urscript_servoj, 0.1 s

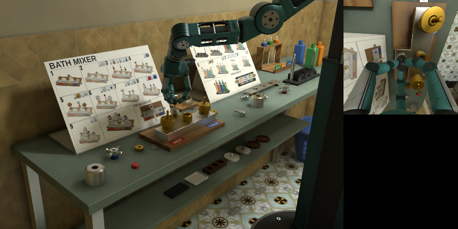R joints 43 45 41 -40 -77 -98, 426 -421 112, 0 0 -100, 48 88 0, 16, tips 0 -14 151, 17 10 151, -14 8 151. Torso joints 804. Base. Camera 1261 372 526, -67 -64 -38, -70 72 1
servoj([0.7578, 0.7770, 0.7095, -0.6910, -1.3400, -1.7150])
rq_move(227)
set_thumb([0.000, -0.014, 0.151])
set_index([0.017, 0.010, 0.151])
set_middle([-0.014, 0.008, 0.151])
set_torso([0.804])
set_base([0.000, 0.000, 0.0000])

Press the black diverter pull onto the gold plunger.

servoj([0.7576, 0.7654, 0.7327, -0.6883, -1.3493, -1.7232])
rq_move(215)
set_thumb([0.000, 0.014, 0.133])
set_index([-0.020, -0.012, 0.123])
set_middle([0.021, -0.012, 0.122])
set_base([0.000, 0.000, -0.0004])
